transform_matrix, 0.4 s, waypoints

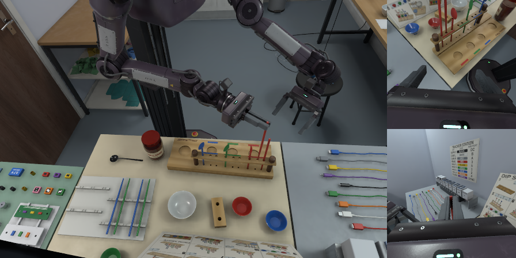R 507 -178 293, 99 -7 -9, -7 -100 0, 5. L 542 -8 157, -24 -66 -71, -94 34 0, 110. Base. Camera 623 -640 831, -41 49 -77, 82 57 -9
right matrix: 0.089 -0.068 0.994 0.507 -0.010 -0.998 -0.068 -0.178 0.996 -0.004 -0.090 0.293; gripper: 0.005
left matrix: -0.241 -0.940 -0.242 0.542 -0.666 0.341 -0.663 -0.008 0.706 0.002 -0.709 0.157; gripper: 0.110
base: 0.000 0.000 0.000

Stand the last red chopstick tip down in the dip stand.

right matrix: 0.070 -0.078 0.995 0.507 -0.011 -0.997 -0.077 -0.178 0.997 -0.006 -0.071 0.260; gripper: 0.000
left matrix: -0.241 -0.940 -0.242 0.542 -0.667 0.341 -0.662 -0.008 0.705 0.002 -0.709 0.157
base: 0.000 0.000 0.001
